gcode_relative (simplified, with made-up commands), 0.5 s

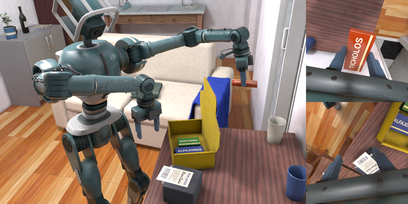R 413 -11 224, 0 0 -100, 16 99 0, 71. L 549 453 325, 15 8 -99, -49 87 0, 48. Base. Camera 1123 -604 841, -66 59 -46, 68 73 -5

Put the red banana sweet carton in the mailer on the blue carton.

T2 G91 G1 X0.0 Y0.0 Z0.0 A0.0 B0.0 C0.0 S45.2
M100 (base) 22.0 -82.9 14.6
